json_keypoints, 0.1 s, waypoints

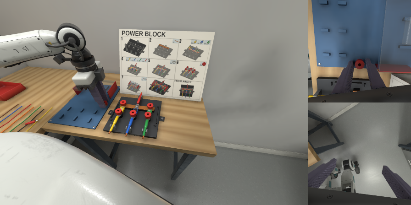R 331 -328 186, 0 0 -100, -36 -93 0, 128. L 347 386 27, -1 0 -100, 89 46 -1, 34. Base. Camera 143 34 364, 63 30 -71, 43 -90 0
{"right": {"points": [331.2, -328.2, 305.7, 358.2, -259.2, 185.8, 304.3, -397.0, 185.6]}, "left": {"points": [347.4, 386.9, 147.2, 370.7, 398.8, 27.0, 322.8, 373.9, 27.4]}, "base": [0.0, 0.0, 0.000]}

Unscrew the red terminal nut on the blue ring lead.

{"right": {"points": [331.0, -327.6, 305.2, 358.1, -258.6, 185.3, 304.1, -396.5, 185.1]}, "left": {"points": [347.7, 382.7, 167.1, 370.6, 395.7, 47.0, 323.0, 370.4, 47.3]}, "base": [0.4, 0.0, -0.001]}
